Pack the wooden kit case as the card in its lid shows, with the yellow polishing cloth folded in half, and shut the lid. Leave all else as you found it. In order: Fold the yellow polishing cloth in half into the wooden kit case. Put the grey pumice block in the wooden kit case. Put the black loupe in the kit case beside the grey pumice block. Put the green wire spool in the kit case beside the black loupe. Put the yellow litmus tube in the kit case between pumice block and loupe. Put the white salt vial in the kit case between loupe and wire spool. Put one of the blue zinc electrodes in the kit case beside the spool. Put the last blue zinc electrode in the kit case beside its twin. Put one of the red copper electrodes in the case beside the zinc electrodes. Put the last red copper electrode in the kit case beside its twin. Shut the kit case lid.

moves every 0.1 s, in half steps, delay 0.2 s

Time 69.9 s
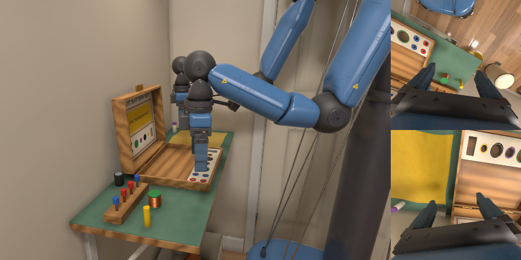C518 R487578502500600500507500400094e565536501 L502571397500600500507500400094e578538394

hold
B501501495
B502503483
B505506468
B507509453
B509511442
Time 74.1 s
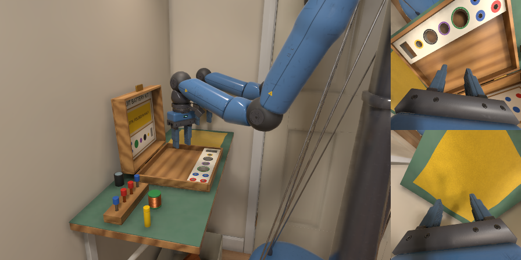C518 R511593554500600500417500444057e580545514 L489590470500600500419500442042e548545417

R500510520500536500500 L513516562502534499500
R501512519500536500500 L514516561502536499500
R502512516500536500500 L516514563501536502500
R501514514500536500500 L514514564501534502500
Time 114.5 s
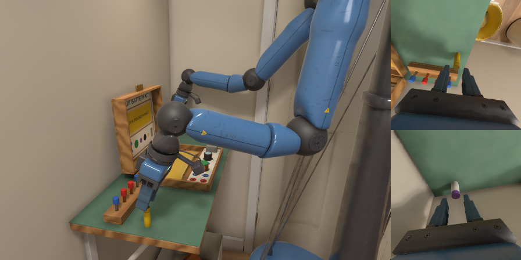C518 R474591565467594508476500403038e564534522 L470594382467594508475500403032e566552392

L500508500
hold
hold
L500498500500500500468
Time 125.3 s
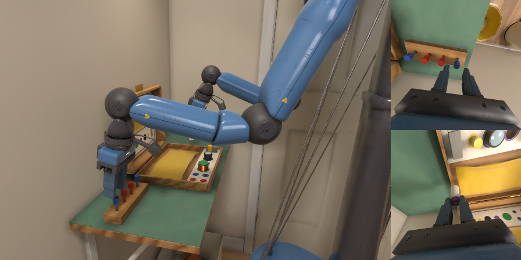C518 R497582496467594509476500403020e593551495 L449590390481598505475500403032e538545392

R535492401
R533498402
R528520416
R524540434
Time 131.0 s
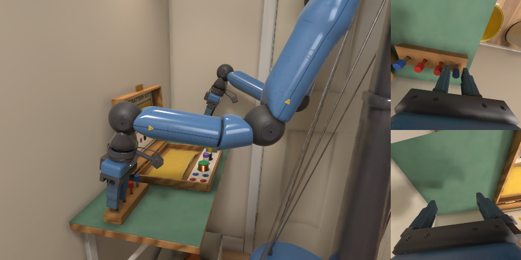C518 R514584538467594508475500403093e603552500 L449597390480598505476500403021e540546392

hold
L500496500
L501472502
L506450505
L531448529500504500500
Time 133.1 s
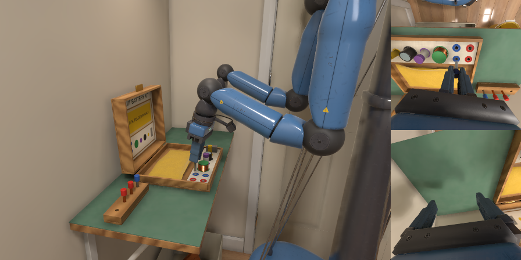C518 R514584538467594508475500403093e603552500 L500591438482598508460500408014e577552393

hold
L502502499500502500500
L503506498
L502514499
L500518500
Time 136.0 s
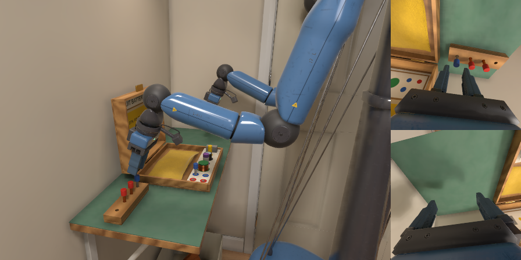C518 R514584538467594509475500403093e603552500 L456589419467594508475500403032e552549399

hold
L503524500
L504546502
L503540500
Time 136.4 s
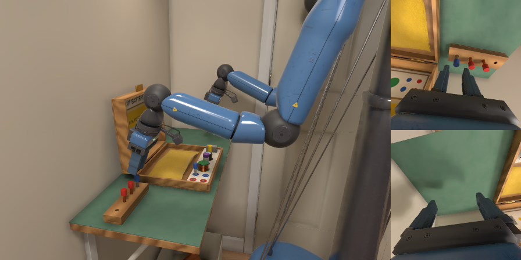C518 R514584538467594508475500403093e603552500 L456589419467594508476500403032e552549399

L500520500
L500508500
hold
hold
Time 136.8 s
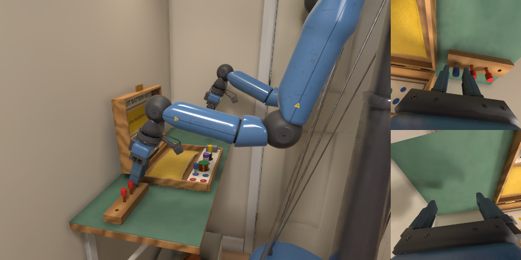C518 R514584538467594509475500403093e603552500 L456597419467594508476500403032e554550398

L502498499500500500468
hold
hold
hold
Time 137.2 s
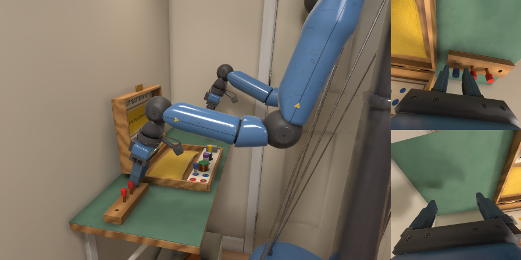C518 R514584538467594508475500403093e603552500 L456597419467594508476500403032e554550398

hold
hold
L500488500
L500466500
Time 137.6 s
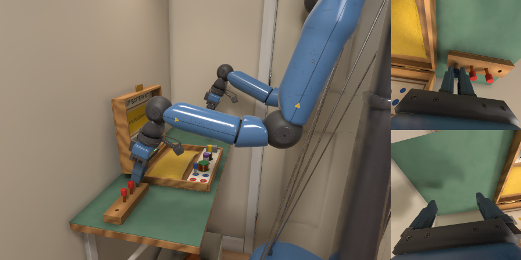C518 R514584538467594509475500403093e603552500 L456597419467594508476500403014e554550398

L511446505
L533434511
L556444519
L579470527
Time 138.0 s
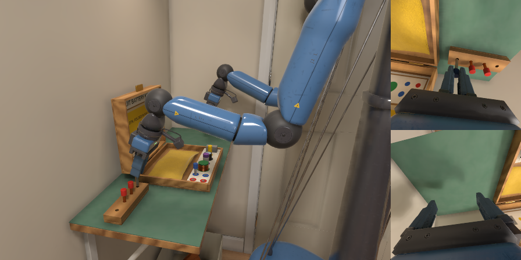C518 R514584538467594509475500403093e603552500 L457590419467594508476500403014e554550398

L591488531
L593496529
L593498529
L594498531
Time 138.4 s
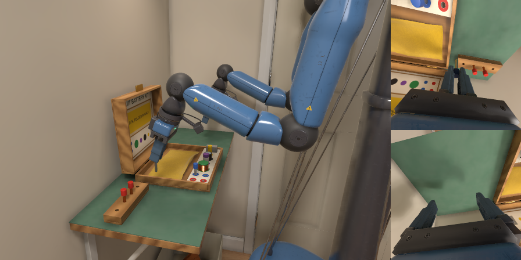C518 R514584538467594508475500403093e603552500 L473582424466594508476500403014e565552397

L592498532
L591500531
L583514526
L567538521
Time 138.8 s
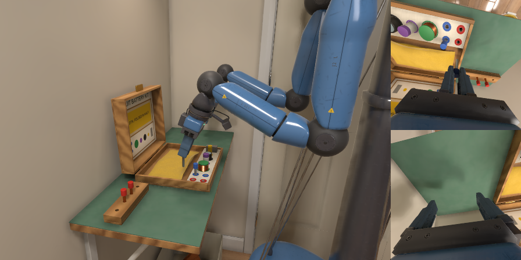C518 R514584538467594509475500403093e603552500 L493581431466594508476499403014e580552391

L542548514
L517540507
L504524502
L500510500
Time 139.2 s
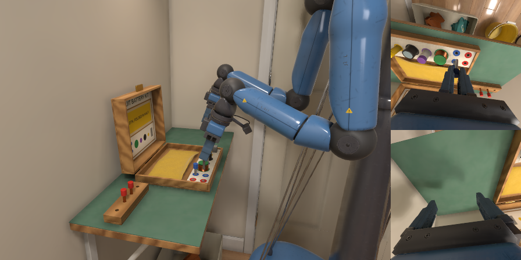C518 R514584538467594509475500403093e603552500 L508588436466594508476500403014e589551383

hold
hold
hold
hold
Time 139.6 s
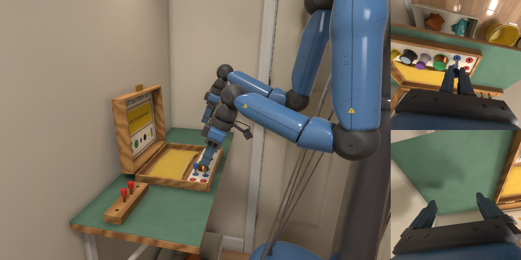C518 R514584538467594508475500403093e603552500 L508591436467594508476500403014e590551383

hold
hold
hold
hold
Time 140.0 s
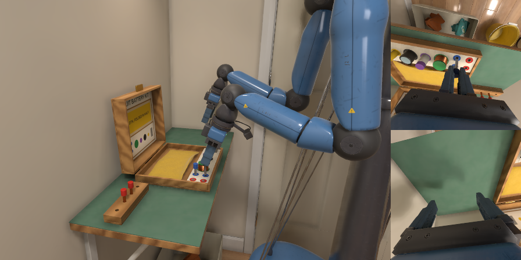C518 R514584538467594509475500403093e603552500 L508591436467594508476500403014e590551383

L503506500
L503514500
L503520500
L502522499
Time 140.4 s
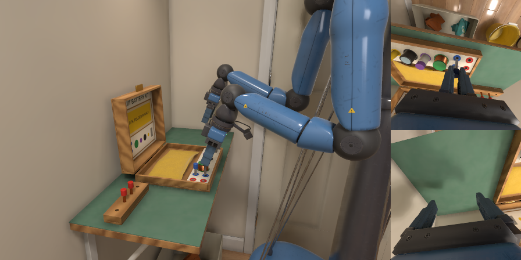C518 R514584538467594508475500403093e603552500 L509592436467594508476500403014e590551382

L500518500
L500510500500500500510
L500502500500500500509
hold
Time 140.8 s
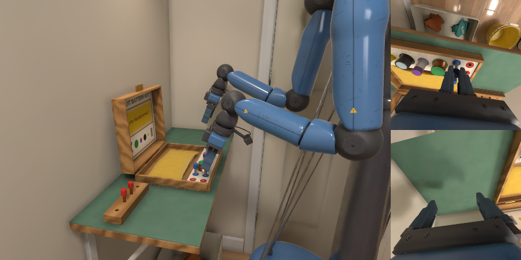C518 R514584538467594509475500403093e603552500 L509596436467594508476500403014e590550382

hold
L500496500
L499476498
L492456496500500500508
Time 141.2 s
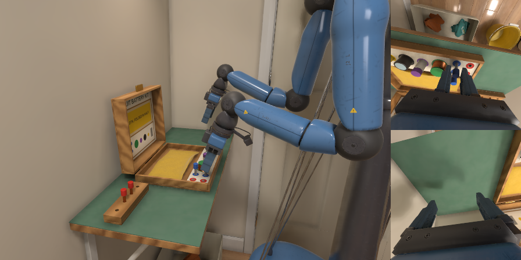C518 R514584538467594508475500403093e603552500 L509597436467594508476500403024e591550382

L465458479499500496500
L438472461498500494500
L422488450498500494500
L417498446498500494500
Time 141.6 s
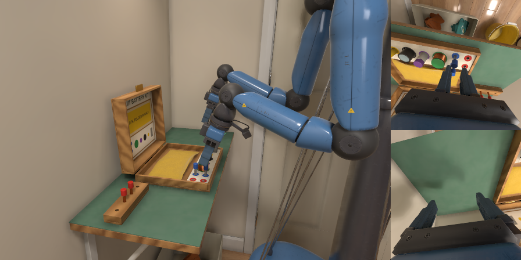C518 R514584538467594509475500403093e603552500 L506589434468594508476500403023e589551385

L414502446498500494500
L414504446498500494500
L417502446498500494500
L417502446
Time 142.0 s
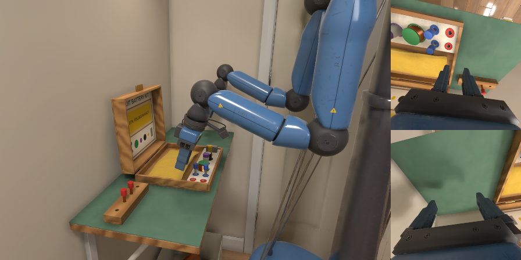C518 R514584538467594508475500403093e603552500 L487588423473596507475500403032e577552394

L417502446498500497500
L417502446496500495500
L418502448498500494500
L424502453498498494500
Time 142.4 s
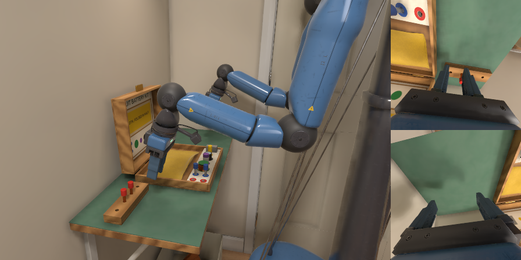C518 R514584538467594508475500403093e603552500 L469589411477597507475501403032e559551396

L445500465
L468500479
L489500491
L499498498
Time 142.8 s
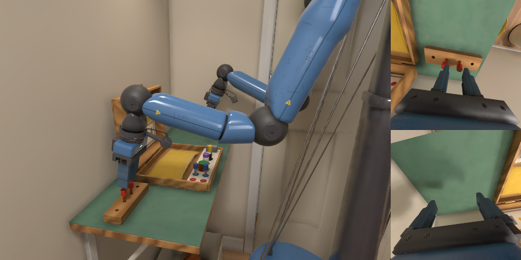C518 R514584538467594509475500403093e603552500 L453590401481598506476501403032e543546395

hold
hold
L500524500
L503544500499502498500
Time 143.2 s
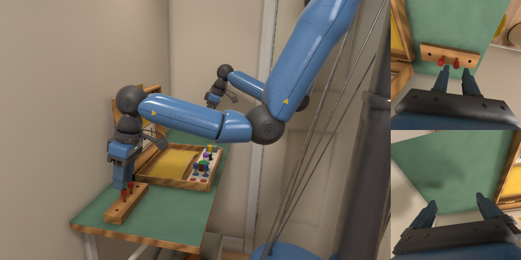C518 R514584538467594508475500403093e603552500 L451590399480598505476500403032e541546395

L504538499
L502520499
L500508500
hold
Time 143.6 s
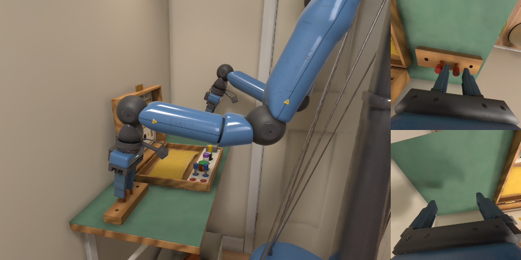C518 R514584538467594509475500403093e603552500 L452596399481598505475500403032e542546395

hold
L500498500500500500468
hold
hold
hold
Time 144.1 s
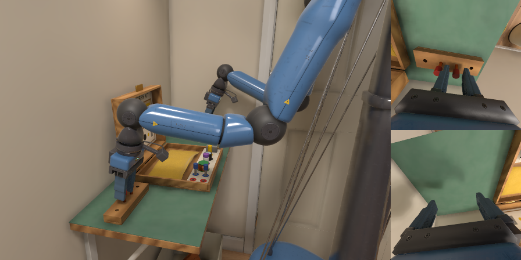C518 R514584538467594508475500403093e603552500 L452598399481598505475500403032e542546395

hold
hold
L500496500
L501474502
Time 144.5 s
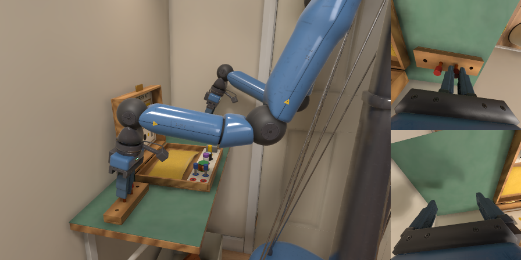C518 R514584538467594509475500403093e603552500 L452597399481598505475500403014e542546395

L508452504
L532448521
L561460540
L582476552
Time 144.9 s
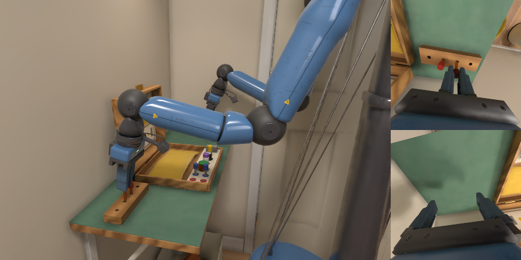C518 R514584538467594509475500403093e603552500 L453591400481598505475500403014e542546395

L590490556
L591496558
L590498556
L591498558
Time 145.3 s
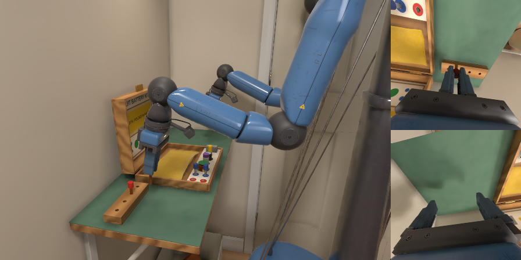C518 R514584538467594508475500403093e603552500 L471586412481598504475500403014e556550397

L588500557
L583510554
L573520546
L545528529
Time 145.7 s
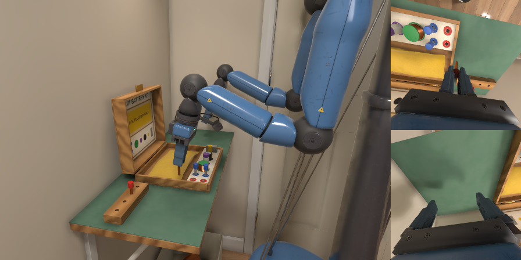C518 R514584538467594509475500403093e603552500 L490586424481598504475499403014e571552395

L517530510
L501520502
hold
hold
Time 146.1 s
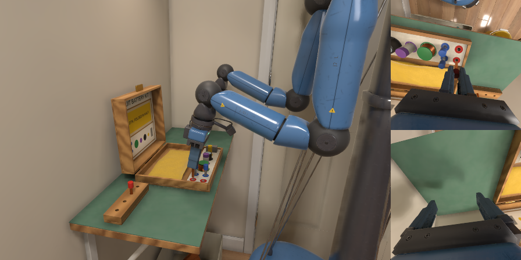C518 R514584538467594509475500403093e603552500 L498591429481598505475500403014e579552392

hold
hold
hold
L503506500
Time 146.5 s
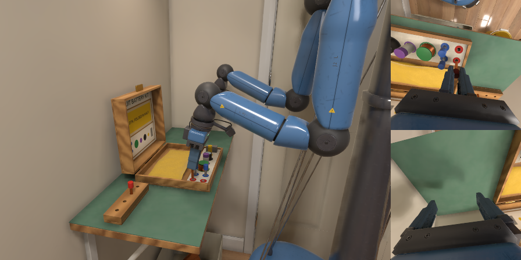C518 R514584538467594508475500403093e603552500 L498592429481598505475500403014e579552392

L503514500501498502500
L503520500
L502522499500500500500
L502516499
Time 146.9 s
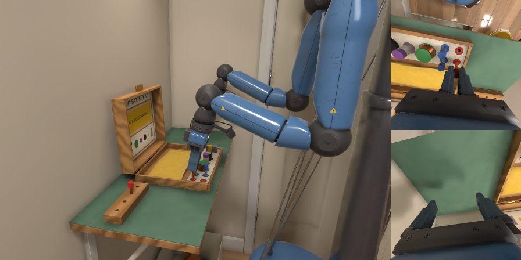C518 R514584538467594508475500403093e603552500 L499594430481598505476500403014e580552392

L500508500500500500510
L500502500500500500509
L500500500
hold
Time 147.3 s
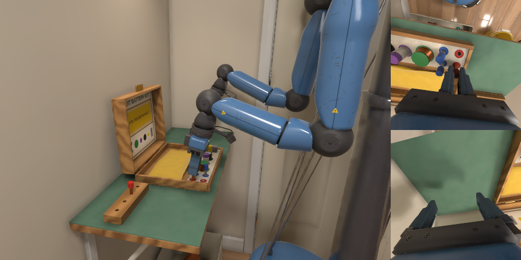C518 R514584538467594508475500403093e603552500 L499597430481598505476500403014e581552391

hold
hold
L500496500
L497474500
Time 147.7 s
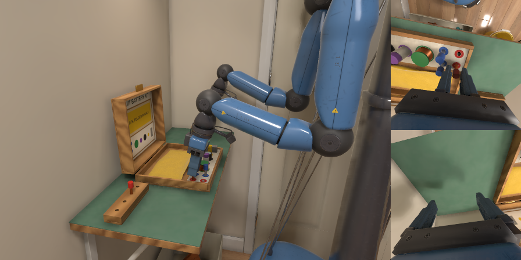C518 R514584538467594509475500403093e603552500 L499597430481598505475500403023e581552391

L489454495500500500509
L459458480
L428474465
L409490459
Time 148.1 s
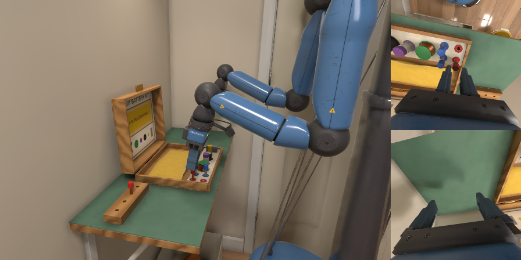C518 R514584538467594509475500403093e603552500 L497590429481598505475500403023e579552392

L405500457
L404504456
L404504456
L408502458
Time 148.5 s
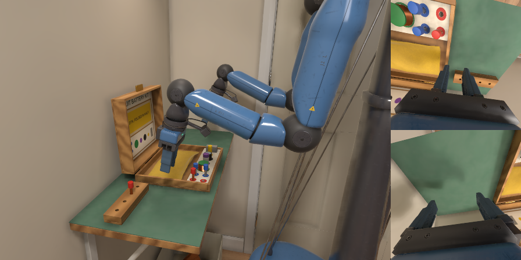C518 R514584538467594508475500403093e603552500 L477589420481598505475500403032e565552397

L415502460
L437502471
L461502484
L483500493
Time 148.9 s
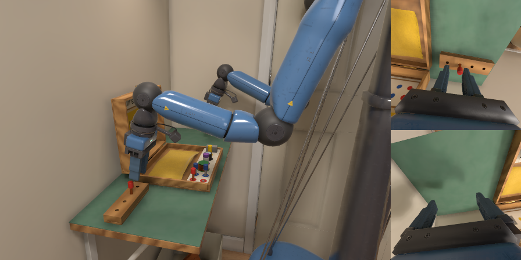C518 R514584538467594509475500403093e603552500 L457590411481598505475501403032e548548398

hold
hold
hold
L500500500
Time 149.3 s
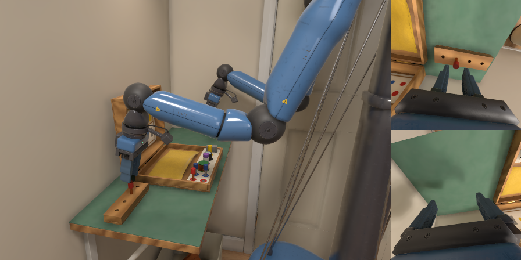C518 R514584538467594508475500403093e603552500 L454590409481598505475500403032e543546397

hold
L500512500
L503534500
L503542500
L503530500
